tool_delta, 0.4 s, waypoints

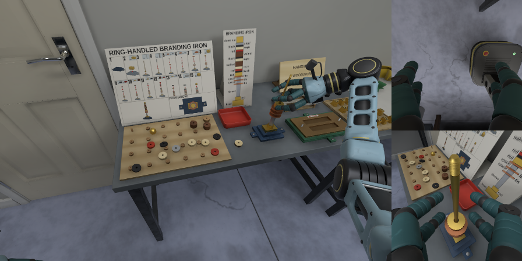R 281 354 509, -80 54 26, 30 -1 95, 39, tips 19 -27 131, 19 28 131, -19 28 131, -19 -27 131. L -402 513 37, 0 100 0, 98 0 21, 112, tips 19 66 131, 19 -66 131, -19 -66 131, -19 66 131. Base. Head -12 45. Camera 1302, 0 71 71, 100 0 0

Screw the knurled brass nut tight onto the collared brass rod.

R496498496514501492501t500501500i500500500m500500500r500500500 L500499500500500500500 B500500500
